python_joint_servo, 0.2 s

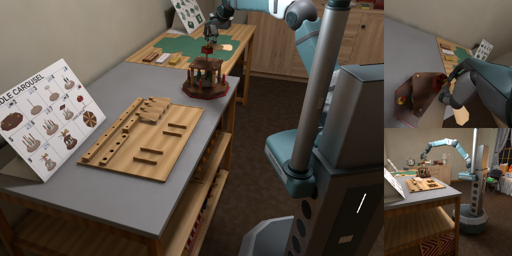R joints -23 31 66 46 7, 679 280 1008, -3 6 -100, 96 29 -1, 8, tips 18 31 107, 18 62 108, 7 45 63. Torso joints 474. Base. Camera -701 617 1486, 82 -15 -56, -18 -98 -1
arm.servo_j([-0.396, 0.550, 1.157, 0.800, 0.122])
arm.gripper.move(0.008)
arm.move_thumb(0.018, 0.031, 0.107)
arm.move_index(0.018, 0.062, 0.108)
arm.move_middle(0.007, 0.045, 0.063)
torso.move(0.474)
base.move(0.000, 0.000, 0.000)

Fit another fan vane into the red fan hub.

arm.servo_j([-0.398, 0.557, 1.151, 0.804, 0.115])
arm.gripper.move(0.000)
arm.move_thumb(0.018, 0.041, 0.102)
arm.move_index(0.020, 0.051, 0.102)
